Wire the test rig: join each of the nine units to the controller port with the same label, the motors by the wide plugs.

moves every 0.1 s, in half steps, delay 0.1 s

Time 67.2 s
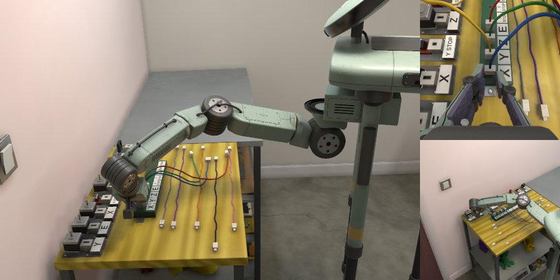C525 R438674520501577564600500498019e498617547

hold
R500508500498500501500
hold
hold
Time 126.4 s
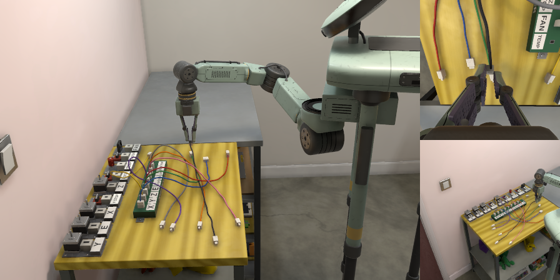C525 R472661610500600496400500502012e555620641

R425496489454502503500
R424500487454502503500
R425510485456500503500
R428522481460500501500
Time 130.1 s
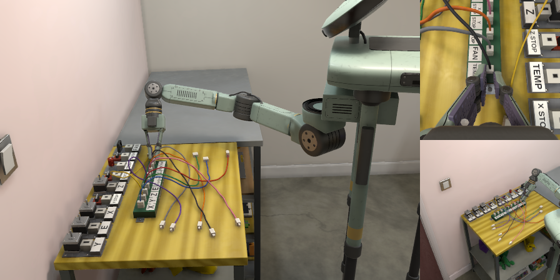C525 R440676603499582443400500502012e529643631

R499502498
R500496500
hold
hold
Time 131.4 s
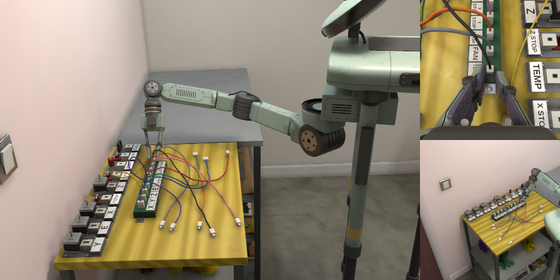C525 R440675603500583444400501502020e528643630

R500478515509500501500
R497478519519502499500
R495480519530504499500
R494484517540506497500
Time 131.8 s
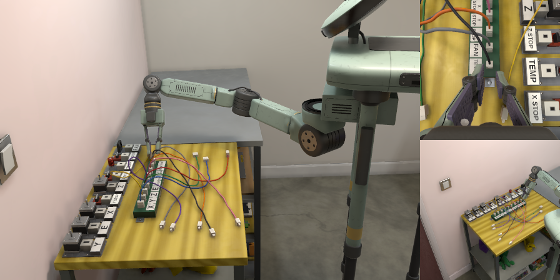C525 R439671606499587451400501503020e528637630

R492490512548508496500e491444484
R489496511555508497530e487442479
R489500511557508497500e483448473
R488502509556508495500e473456464
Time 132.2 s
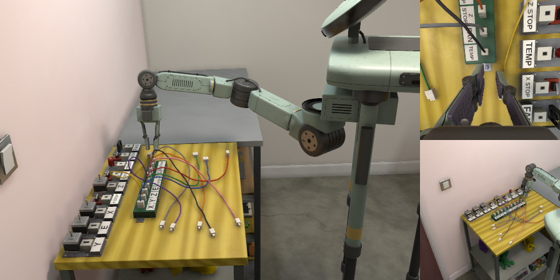C525 R438668609500599484400501509021e526626626

R488502509557508492500e470462456
R488504509555508493500e461470451
R487504512555508493500e460478447
R487504512556508490500e457486440
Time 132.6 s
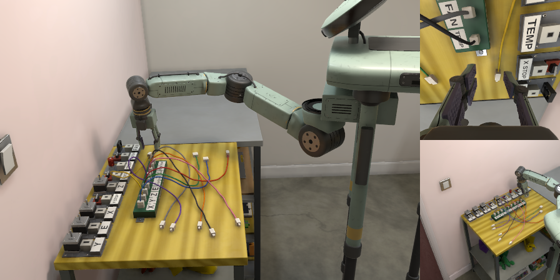C525 R435669612505596527401501515050e519618617

R488506509556508489500
R488506509552508490500
R489506511548506490500
R491506510540506493500
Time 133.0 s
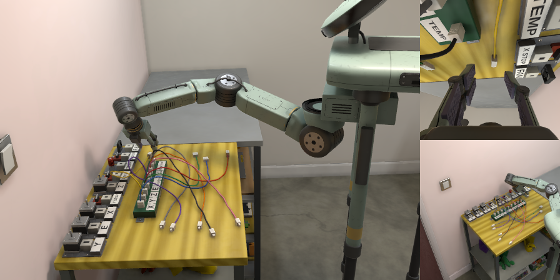C525 R432670614514577563402501522050e509617604

R493506505528504495500
R497504503517502495500
R499502503509502496500
hold
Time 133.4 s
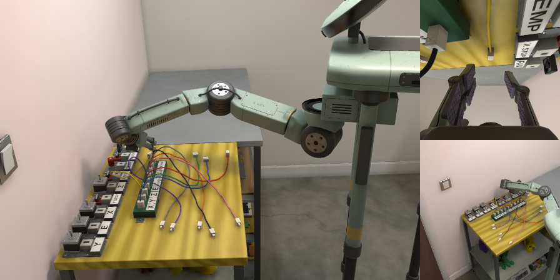C525 R431671616520559578403500525050e504621596

hold
hold
R501508504498498501468
R503516507
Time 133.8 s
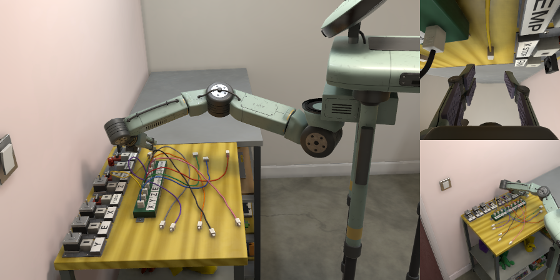C525 R431671616521558579403500526050e503622595

R503524512e503504507
R501530513
R502530510501498502500
R502526506
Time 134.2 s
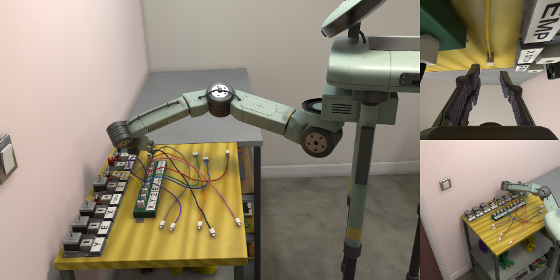C525 R431676618520559578403500525030e504623597

R501516502
R500508500
R500504500
hold
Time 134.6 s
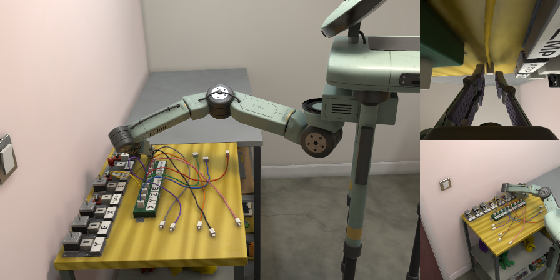C525 R432680619519559579403499524018e504625598

R500500500498500501482
hold
hold
hold
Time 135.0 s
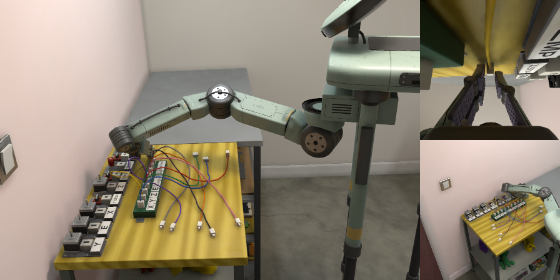C525 R432680619519559578403499524014e504625598

hold
hold
hold
R500504500
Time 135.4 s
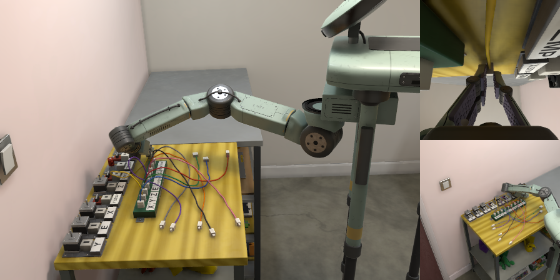C525 R432680619519559578403499524011e504625598

R500508500
hold
R500508500499500498500
hold
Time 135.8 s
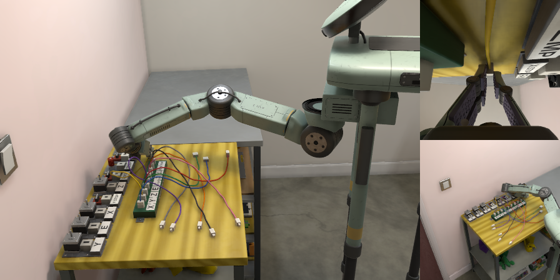C525 R432680618519559579403499524011e504625598

hold
R499502503497502499500
R499496503494504500500
R500482500493506503500
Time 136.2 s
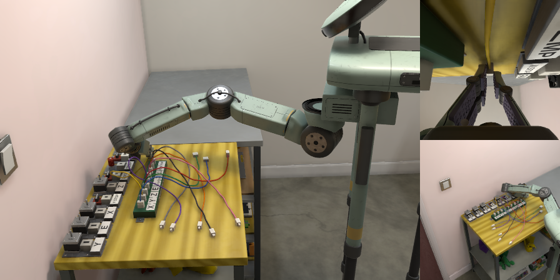C525 R431680619520559578403500525011e504625598

R503466497491510504500
R509450484487514505500
R518440469485514506500e510462498
R529430449483514507500e515450500
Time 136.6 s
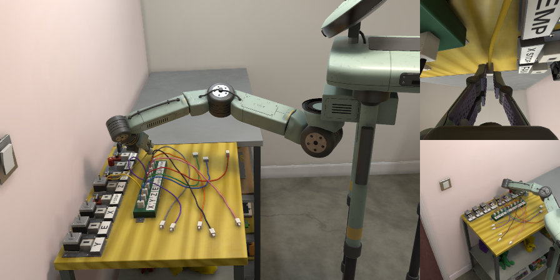C525 R432674617523566572405499532011e504622598

R537422431483516507500e520434492
R543424418481518506500e525422481
R547430412480520508500e528422478
R546444406477522512500e528438489
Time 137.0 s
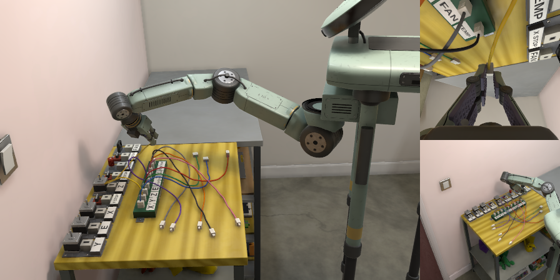C525 R440658603527576560409498542011e509608596

R544458400473526513500e525456499
R539474394470530516500e524468506
R532486390470534521500e521482515
R523492385469534525500e514502525
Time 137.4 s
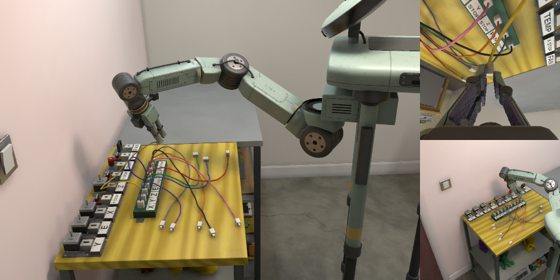C525 R449648582526588539419498558011e515597596

R514494385470534527500e506518530
R501496383471536529500e497526525
R487498387473534530500e486532514
R475500389476532531500e479534502
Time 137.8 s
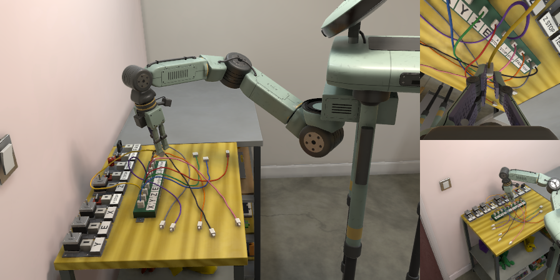C525 R452646557513598514437498578011e516599601

R465502387477532533500e475534491
R455504389479532534500e466540479
R447506394483530533500e465534467
R439514397487528531500e461536455
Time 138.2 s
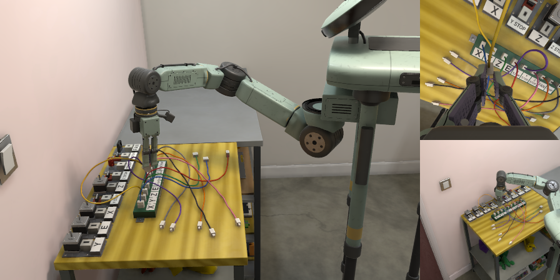C525 R445646532491600497459498591011e511607598

R433522397489528532500e461532445
R429530399490528534500
R426536402492526533500
R426538407494524533500
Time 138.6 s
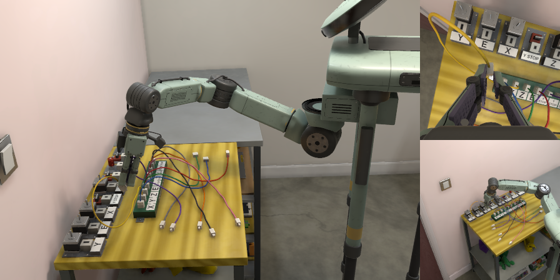C525 R432650511467594494479499598011e503612586

R431538413495522530500e476514419
R440540425497520525500
R450540440497516520500
R464544458498510516500
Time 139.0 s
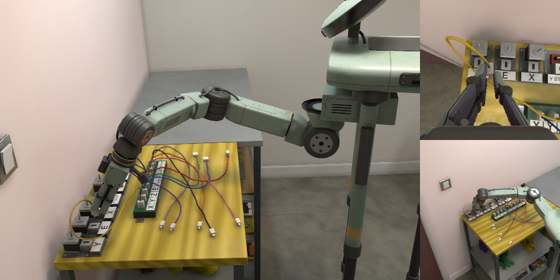C525 R417658492448586498497500600011e497616568

R477544475500506511500
R488538487
R496532495
R502524499e499504503
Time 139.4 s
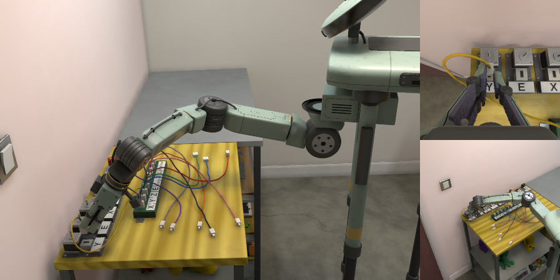C525 R411667486442581501502500600011e495622561

R501516502
R500506500
hold
hold
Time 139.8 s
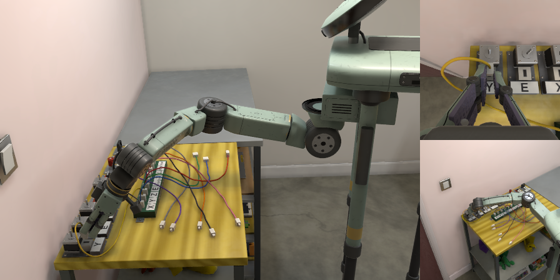C525 R411671486442581501502500600011e495623562

hold
R500504500
R502508499
R502510499501500502500
R502510499
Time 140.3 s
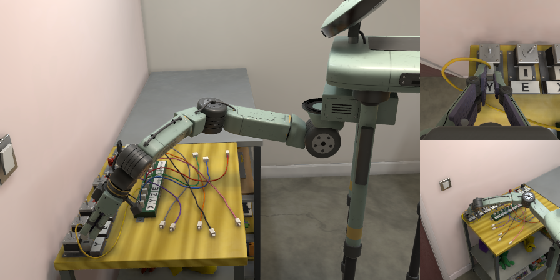C525 R412672485442581501502500600011e495623562

R500510500
R498510501
R498510501
R500510500
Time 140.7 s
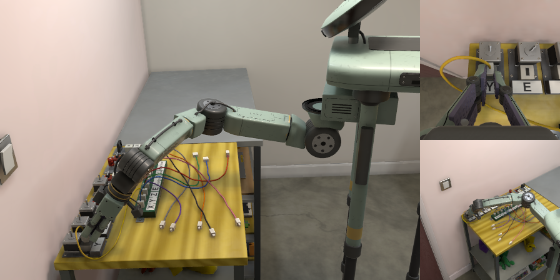C525 R412674485441581501502500600011e494624562

R500510500
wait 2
R498512501
R497516499
R497520499
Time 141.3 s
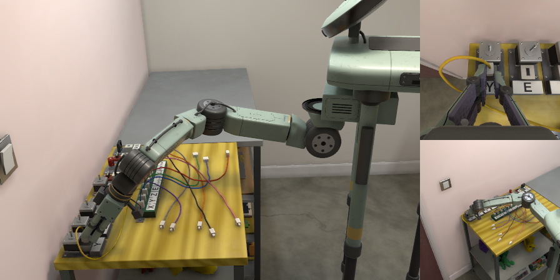C525 R412674485440580501502500600011e494625562

R496526500
R496530500
R496532500
hold
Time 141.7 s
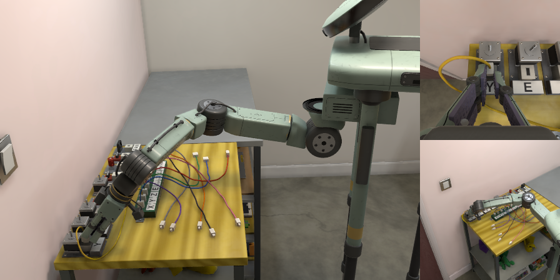C525 R412674485439579502502500600011e494625562

hold
hold
hold
R496514501
R498508501
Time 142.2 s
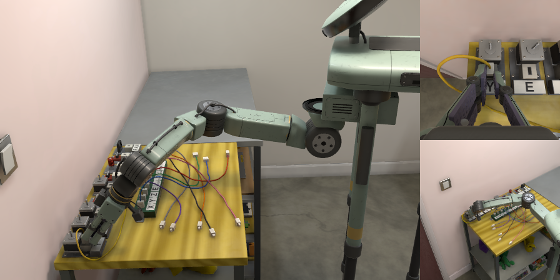C525 R412676485440580501502500600011e494626562

R498502501
R500496500
hold
hold
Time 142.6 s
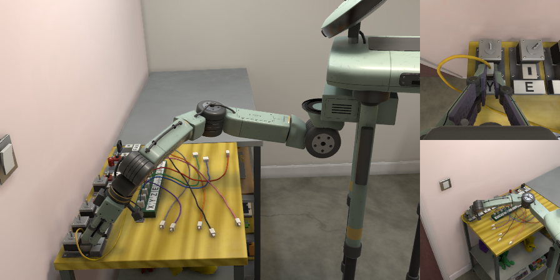C525 R412676485441581501502500600011e494626562

R500496500500500500510
R500496500500500500505
hold
hold
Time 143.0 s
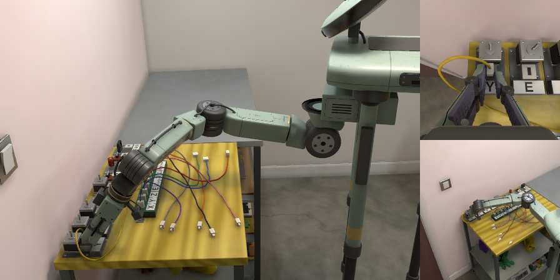C525 R412675485441581501502500600016e494625562

hold
hold
Re505478496
Re512452491
Re516442485
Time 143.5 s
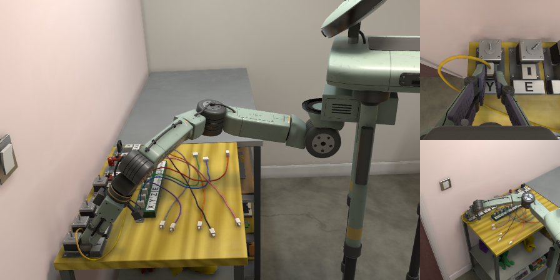C525 R412675485441581501502500600016e495624562

Re517444483
R502500499500500500500e518446480
Re521446477
Re523450471
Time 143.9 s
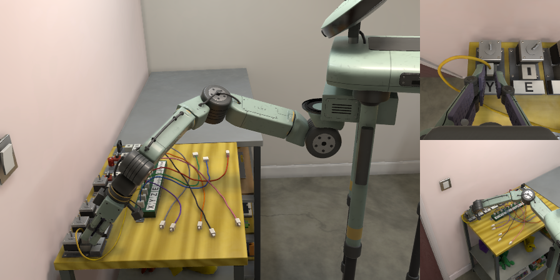C525 R412675485441581501502500600016e498611558

Re522456470
Re520462470
R501498502
hold
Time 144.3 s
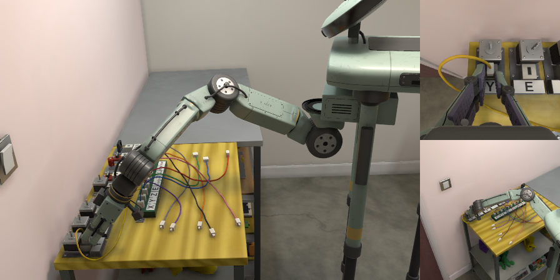C525 R412675485441581501502500600016e503601552

hold
R499502498
hold
R502498499
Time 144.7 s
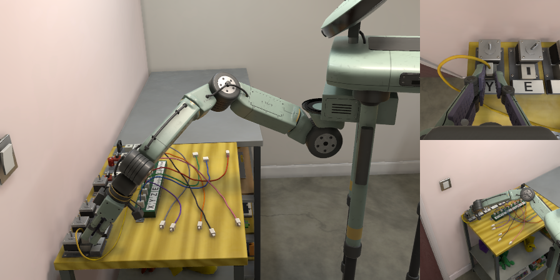C525 R412675485441581501502500600016e503601551

R506490500
R514480499
R525466499e504490520
R537450500501502497500e501496534
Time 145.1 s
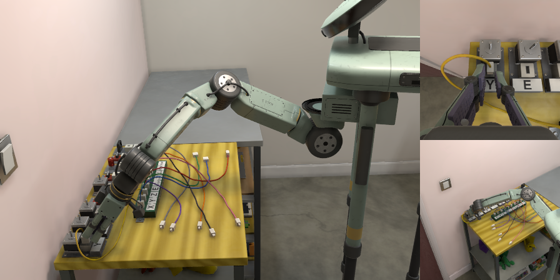C525 R413673485441581501502500600016e504599552

R550434506501508491500e500498537
R559424509498514484500e499500530
R569422511496522474500e496510523
R574434518496530467500e489520511
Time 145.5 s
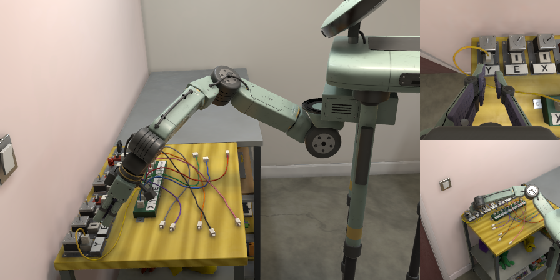C525 R424659486446584504508500600016e505598560

R582450521493536460500e482534509
R584472527489538457500e480538514
R582498528486538458500e487530527
R584516527484540459534e493526542
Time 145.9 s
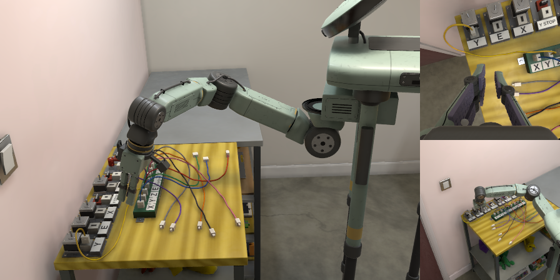C525 R439648489469595508528502596016e502604563

R587526530481540458500e498524559
R587528530477538460500
R589532529474540461500
R587534530471540464500
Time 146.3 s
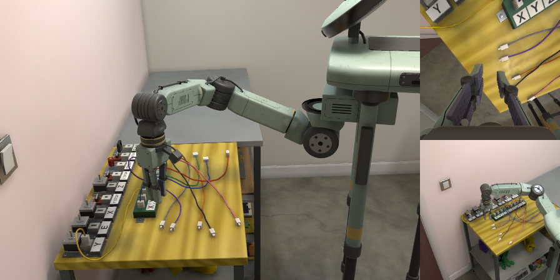C525 R460652496502600496558502581028e501609576

R590536531467540466500e525556617
R591536533466538468500e537562621
R591536533464538469500e552570626
R591536533461538473500e568582626
